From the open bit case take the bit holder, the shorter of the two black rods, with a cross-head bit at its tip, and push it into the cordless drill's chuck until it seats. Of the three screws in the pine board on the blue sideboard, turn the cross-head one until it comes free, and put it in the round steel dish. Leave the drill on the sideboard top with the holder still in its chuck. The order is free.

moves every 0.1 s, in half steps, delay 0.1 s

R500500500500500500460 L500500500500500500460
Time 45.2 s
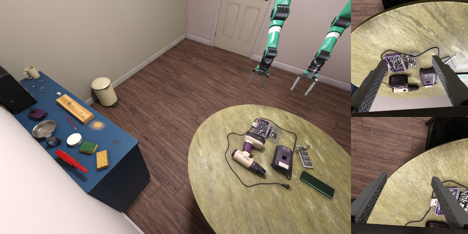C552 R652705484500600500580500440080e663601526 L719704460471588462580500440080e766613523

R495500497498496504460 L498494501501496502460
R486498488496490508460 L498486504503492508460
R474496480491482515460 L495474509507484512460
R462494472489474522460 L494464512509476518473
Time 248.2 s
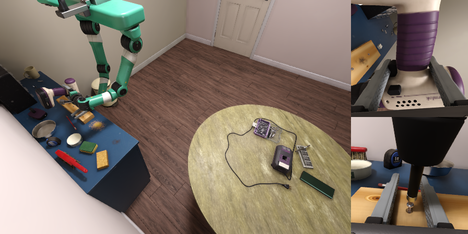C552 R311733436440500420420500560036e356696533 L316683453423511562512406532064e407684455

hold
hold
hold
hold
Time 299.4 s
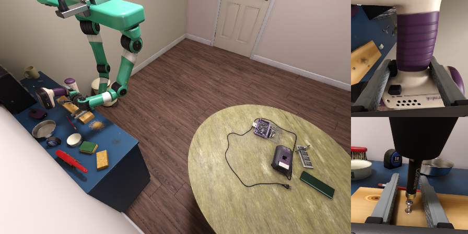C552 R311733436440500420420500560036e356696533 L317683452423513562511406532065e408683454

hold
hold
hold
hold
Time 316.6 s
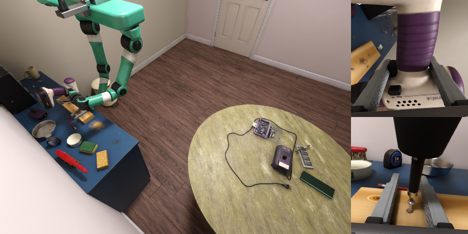C552 R311733436440500420420500560036e356696532 L316682453423512562511406533064e407683455

hold
hold
hold
hold
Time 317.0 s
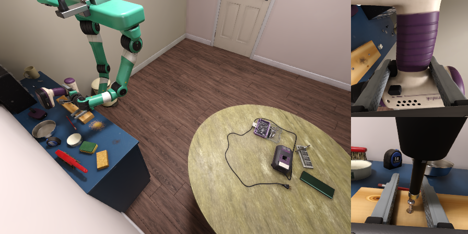C552 R311733436440500420420500560036e356696532 L316683453422512562511406533064e407683455

hold
hold
hold
hold
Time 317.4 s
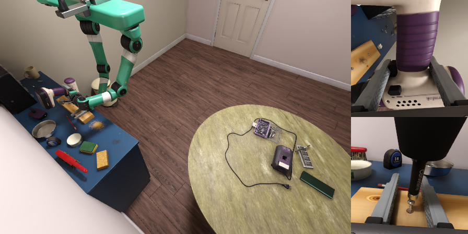C552 R311733436440500420420500560036e356696532 L316682453423512562511406532065e407683455

hold
hold
hold
hold
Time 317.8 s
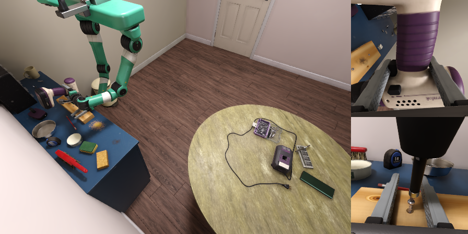C552 R311733436440500420420500560036e356696532 L316683453423512562511406532065e407683455

hold
hold
hold
hold
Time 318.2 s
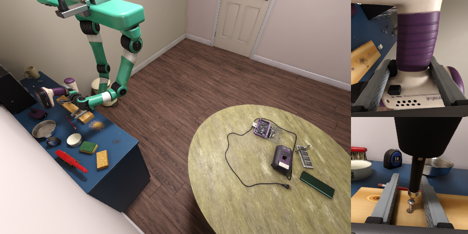C552 R311733436440500420420500560036e356696532 L316683453423513562511406532065e407683455

hold
hold
hold
hold
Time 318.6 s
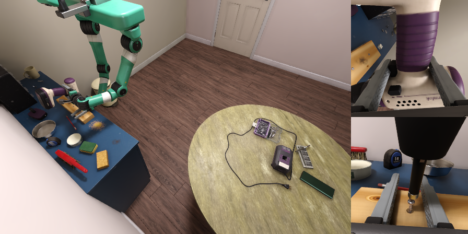C552 R311733436440500420420500560036e356696532 L316682453423512562512406532065e407683455

hold
hold
hold
hold
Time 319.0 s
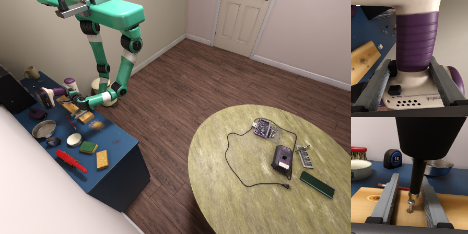C552 R311733436440500420420500560036e356696533 L316682453423512562512406532064e407683455

hold
hold
hold
hold
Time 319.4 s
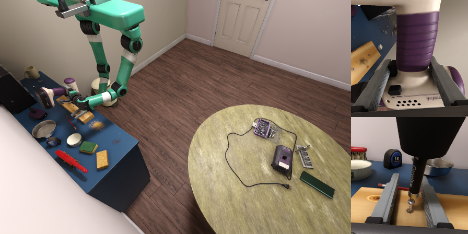C552 R311733436440500420420500560036e356696533 L316683453423512562511406532065e407683455

hold
hold
hold
hold
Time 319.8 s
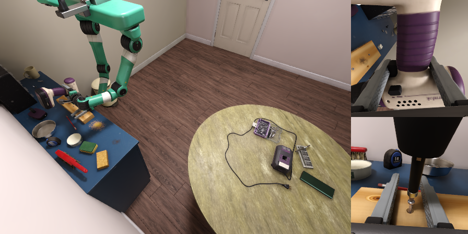C552 R311733436440500420420500560036e356696533 L316682453423512562511406532064e407683455

hold
hold
hold
hold
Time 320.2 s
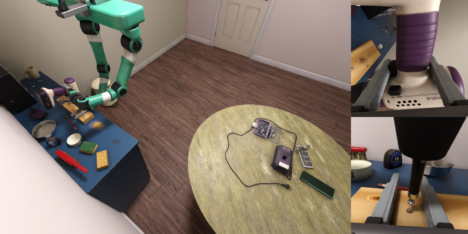C552 R311733436440500420420500560036e356696533 L316682453423512562511406532065e407683455

hold
hold
hold
hold
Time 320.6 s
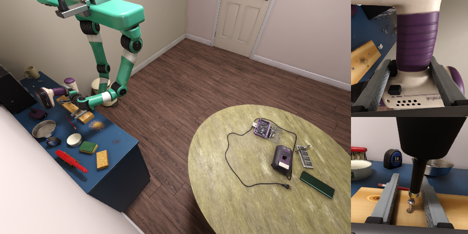C552 R311733436440500420420500560036e356696533 L316683453423512562511406532065e407683455

hold
hold
hold
hold
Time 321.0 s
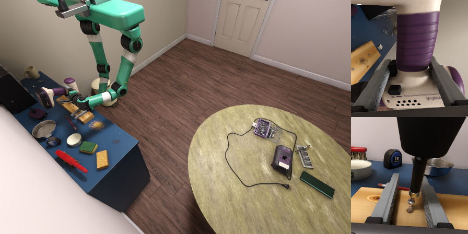C552 R311733436440500420420500560036e356696533 L316682453423512562511406532065e407683455

hold
hold
hold
hold
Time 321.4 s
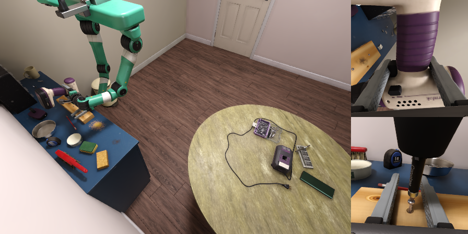C552 R311733436440500420420500560036e356696533 L316682453423512562511406532065e407683455

hold
hold
hold
hold
